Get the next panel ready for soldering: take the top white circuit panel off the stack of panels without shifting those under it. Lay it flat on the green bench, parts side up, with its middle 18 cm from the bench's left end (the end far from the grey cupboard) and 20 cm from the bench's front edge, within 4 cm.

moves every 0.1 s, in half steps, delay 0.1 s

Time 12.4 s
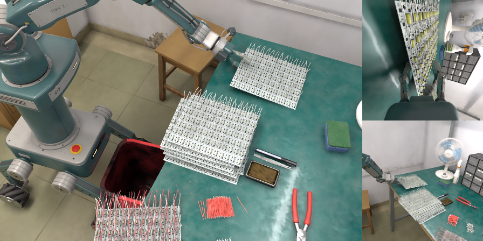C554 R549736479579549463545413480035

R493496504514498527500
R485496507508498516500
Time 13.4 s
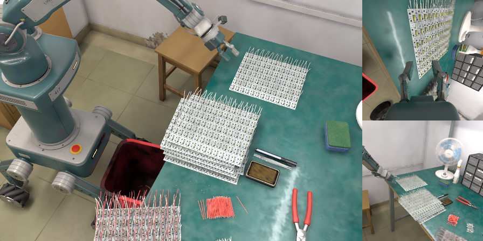C554 R535727485570564469558423474035

R491484502
hold
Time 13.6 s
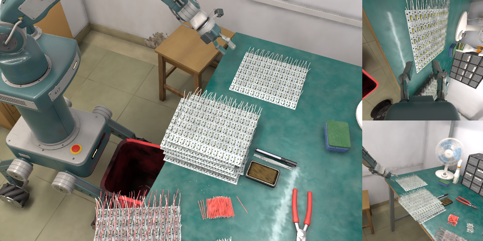C554 R533724486570564469558423473035

hold
R499496498
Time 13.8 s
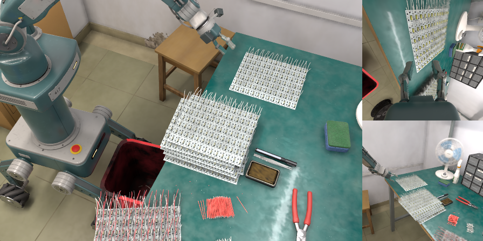C554 R533724486570564469558423473035

hold
hold
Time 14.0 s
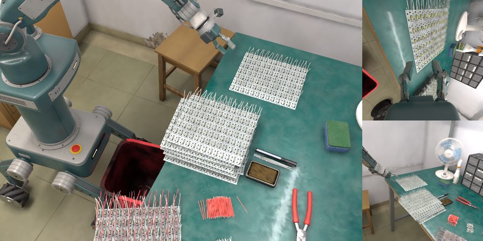C554 R533724486570564469558423473035

hold
hold
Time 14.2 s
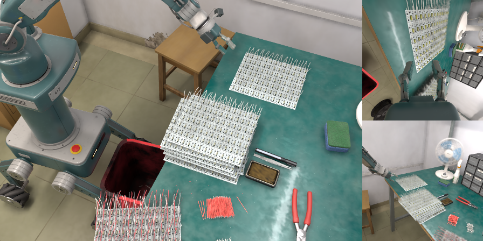C554 R533724486570564469558423473035

hold
hold
